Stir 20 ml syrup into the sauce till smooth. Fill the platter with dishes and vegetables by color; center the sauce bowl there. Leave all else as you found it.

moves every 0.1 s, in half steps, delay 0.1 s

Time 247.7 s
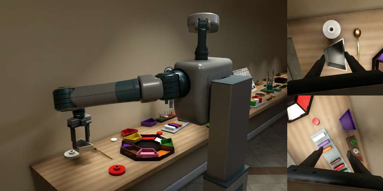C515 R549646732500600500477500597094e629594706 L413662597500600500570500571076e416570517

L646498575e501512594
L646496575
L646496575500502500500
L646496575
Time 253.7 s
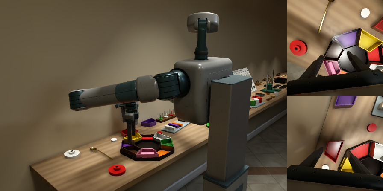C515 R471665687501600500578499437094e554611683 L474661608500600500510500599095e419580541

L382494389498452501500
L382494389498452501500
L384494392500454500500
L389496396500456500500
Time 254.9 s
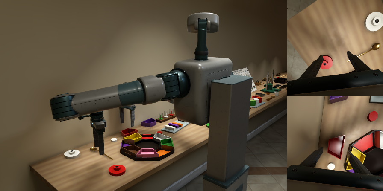C515 R469666686500600500573500431094e554612682 L436660574501600500460501592095e420572493

hold
L504496502
R503496500 L506496505
hold
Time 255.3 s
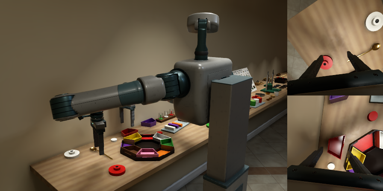C515 R469666686500600500573500431094e554612682 L436660574501600500460500592095e420572493

hold
hold
R506516501
R508534501
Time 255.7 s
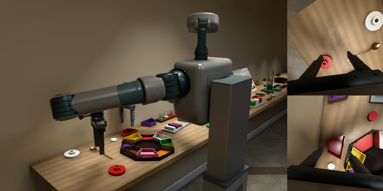C515 R469666686500600500573500431094e554612682 L436660575501600500460500592095e420572494

R511560502
R513572500
R510570500
R508556501
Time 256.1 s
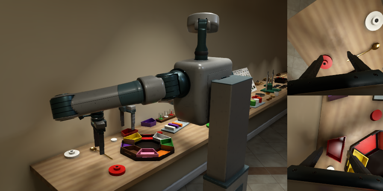C515 R470674686500600500573500431094e555615681 L436660575501600500460500592095e420572494

R506532501
R503514500
hold
R502500499500500500479
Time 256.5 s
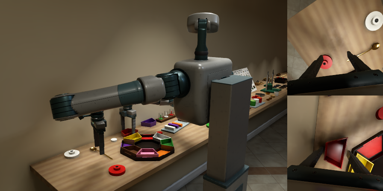C515 R471682686500600500573500431094e556618680 L436660575501600500460500592095e420572494

hold
hold
hold
hold
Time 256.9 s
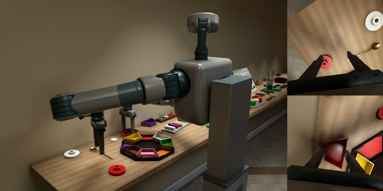C515 R471682686500600500573500431076e556618679 L436660574501600500460500592095e420572494

R503498500500500500496
hold
hold
R503474500
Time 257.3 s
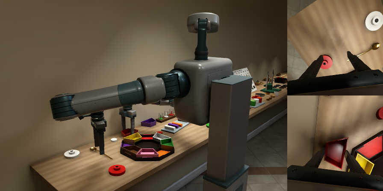C515 R471682686500600500573500431076e556617679 L436660574501600500460500592095e420572494

R506448498
R514410492
R526390485500494500500e512460536
R536404481500460500500e522452546
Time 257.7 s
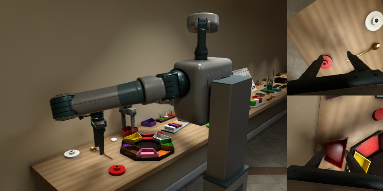C515 R472673686500600500573500431076e557614683 L436660575501600500460501592095e420572494

R540436477500422500500e526456545
R548468474499392498500
R552486469499378498500
R561492464499374498500
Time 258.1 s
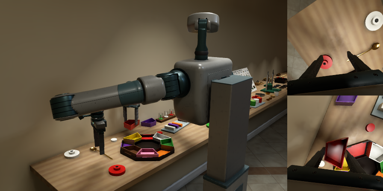C515 R478662682500600501595500469076e563608690 L436660574501600500460500592095e420572494

R566496461499374498500
R568496461497374500500
R569498458497374500500
R569498458497372500500
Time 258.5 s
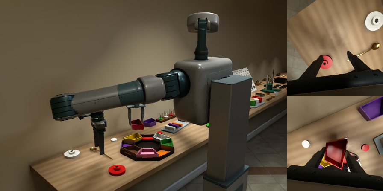C515 R488662675500600501591500541076e572605696 L436660574501600500460501592095e420572494

R567498460499374498500
R559500466499376498500
R550502470499382498500
R542508476499406498500
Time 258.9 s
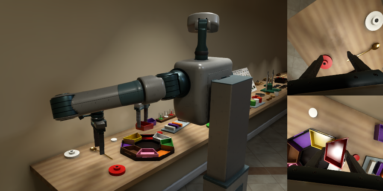C515 R499662669500600501540499592076e578602700 L436660575501600500460500592095e420572494

R534516479498434501500
R528530484500464500500
R522538489
R515532494
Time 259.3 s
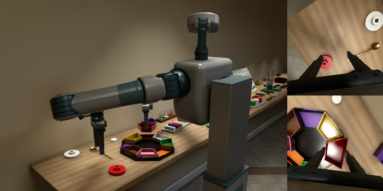C515 R504666666500600500503500600076e581603701 L436660574501600500460501592095e420572494

hold
R504504499
hold
hold
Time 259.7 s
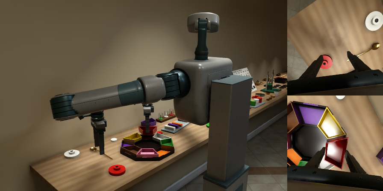C515 R505669665500600500502500600076e582604700 L436660575501600500460501592095e420572494

R501510502
R498524504
R500538503
R501544502
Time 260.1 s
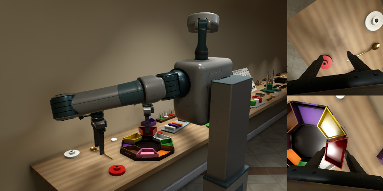C515 R505672665501600500503500600076e582606700 L436660574501600500460500592095e420572494

R503544500
R503540500
R502528499
hold
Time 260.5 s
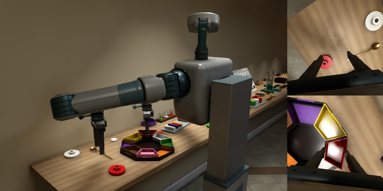C515 R504678665500600502503498600077e582608698 L437659574500600500460500592095e420572494

hold
hold
hold
hold
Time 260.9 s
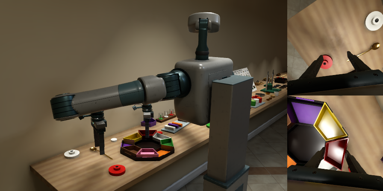C515 R504678665500600502502498600077e582608698 L437660574501600500460500592095e420572494

R502500503 L503498500
R502488503
R502468503
R503450500
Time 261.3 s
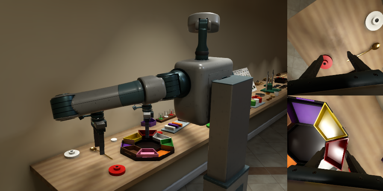C515 R504678666500600500502500600077e582608699 L436660575501600500460501592095e420572494

R503444498
R505456496
R504472499
hold
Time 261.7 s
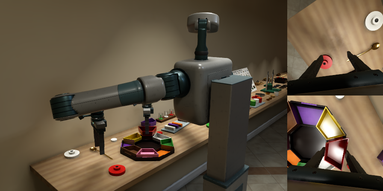C515 R504670666500600500503500600077e582604700 L437660574500600500460500592095e420572494

hold
hold
hold
hold
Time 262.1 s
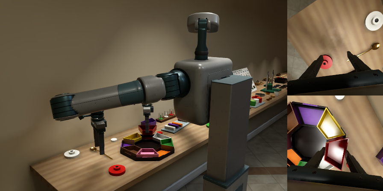C515 R504669666500600500503500600077e582604700 L437660574501600500460501592095e420572494

R500500497489500506500
R496502495479500508500
R498512497476498511500
R499520496479498508500
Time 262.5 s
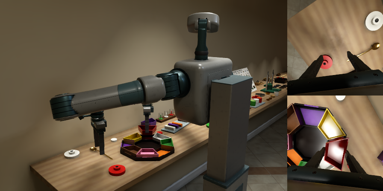C515 R504670665498600493502507600077e586605701 L437660574501600500460500592095e420572494

R500532497
R500540497
R502540499498500501500
R502534499
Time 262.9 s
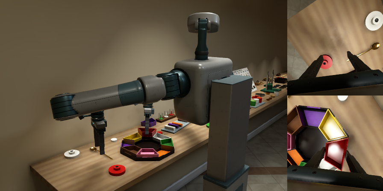C515 R504675665495599486501514599077e588609700 L437660574501600500460501592095e420572494

R504522499
hold
R503502500
hold
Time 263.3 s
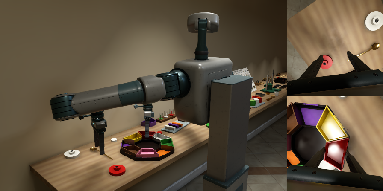C515 R504679665495599486501514599077e589610699 L437660574501600500460501592095e420572494

hold
hold
R502498499500500500512
hold
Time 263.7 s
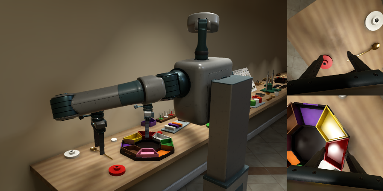C515 R504679665495599486501514599077e589610699 L437660574501600500460501592095e420572494

hold
R503498500
R503494500
R503474500
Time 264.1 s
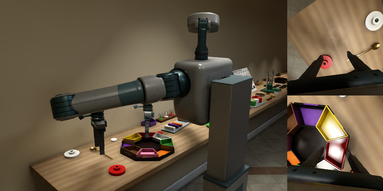C515 R503679665495599486501514599089e588610699 L437660574501600500460500592095e420572494

R504450505501500502460
R508420524501494502460
R516404551503484500460
R525424594506466498468
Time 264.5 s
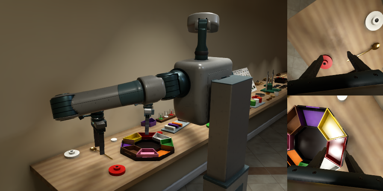C515 R504671667495599486500514599045e589604702 L437660574501600500460501592095e420572494

R532458629509450498500
R537490652510442497500
R540502663510440497500
R540506663512440499500
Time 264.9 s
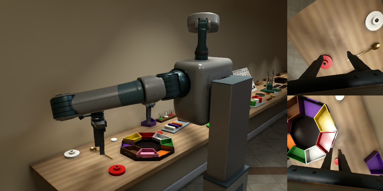C515 R509664688499600490473509596020e595595707 L437660574501600500460500592095e420572494

R540506663511440502500
R538508657512442503500
R534506649511444504500
R528506621510454503500
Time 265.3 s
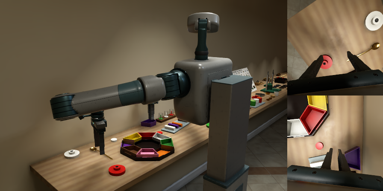C515 R515665715501600496442504581020e599590709 L437660574500600500460500592095e420572494

R522502589507466502500
R512500549506480501500
hold
hold
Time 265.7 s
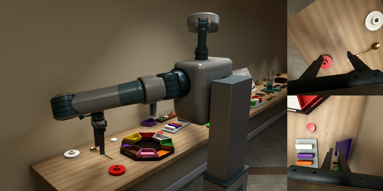C515 R518666729500600499428501569020e600589709 L437660575500600500460501592095e420572494

hold
hold
hold
hold
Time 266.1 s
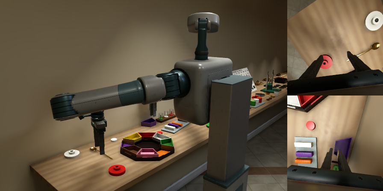C515 R518666730500600500427500569020e600588709 L437660574501600500460501592095e420572494

R502500499
hold
hold
R502516499
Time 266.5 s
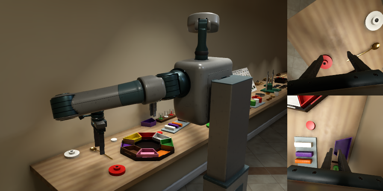C515 R518666730500600500427500569020e600589709 L437660575501600500460501592095e420572494

R503536498500502500500
R504560499
R506572501
R504568499
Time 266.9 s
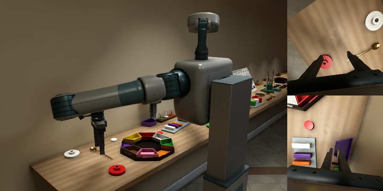C515 R518673730500600500428500569020e599592708 L437660574500600500460501592095e420572494

R504556499
R502532499 L502498499
hold
hold
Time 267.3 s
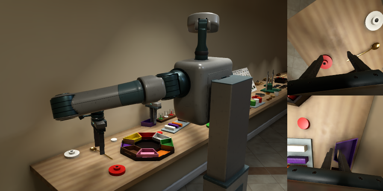C515 R518682730501600500428501569020e599596707 L437660575501600500460501592095e420572494

hold
R502498499500500500495
hold
R502498499500500500495
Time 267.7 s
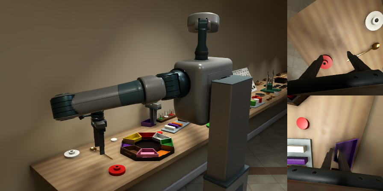C515 R518682730500600500428500569015e598596707 L437660575501600500460501592095e420572494

R502498499
R502498499500500500497
hold
R502498499500500500497
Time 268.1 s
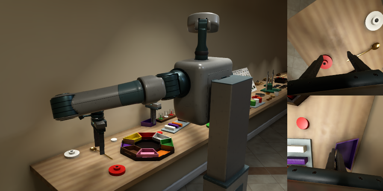C515 R518682730501600500428500569004e598596707 L437660575501600500460501592095e420572494

hold
hold
hold
R503480498
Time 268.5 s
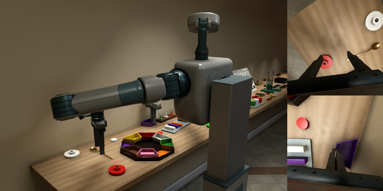C515 R518681730500600501428500569003e599596707 L437660574500600500460500592095e420572494

R502452496499500498505
R495410484
R488386464500498500500
R474402422501486502500
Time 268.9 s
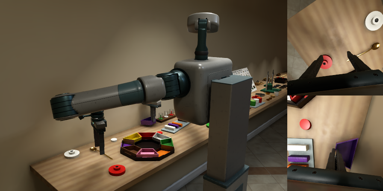C515 R518673729501600500428500569003e600591709 L437660575501600500460501592095e420572494

R460436383500472500500
R448470357500464500500
R442488346497462500500
R441496344497464500500
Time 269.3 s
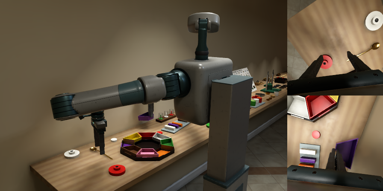C515 R511662710500600501418500558003e594589708 L437660574500600500460501592095e420572494

R442498343498464501500
R444498342500466500500
R444498342500466500500
R444498342498466501500
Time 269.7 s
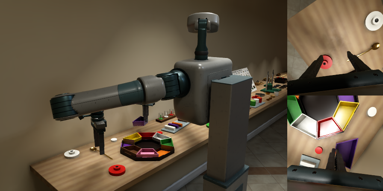C515 R500662684501600501408500540003e580593704 L437660574501600500460501592095e420572494

R444498345498464501500
R444498345498464501500
R444498345498464501500
R444504349498466501500
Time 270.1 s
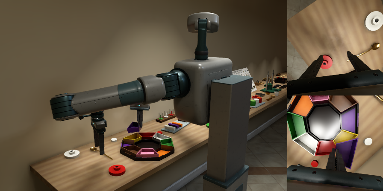C515 R490663658501600500402501520003e563596696 L436660574501600500460501592095e420572494

R451512362498468501500
R466528401500478500500
R481538442
R495532476
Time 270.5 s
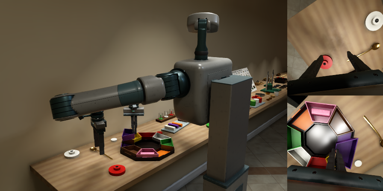C515 R482666636501600500400501503003e549599687 L436660574501600500460500592095e420572494

R501518492
hold
hold
hold
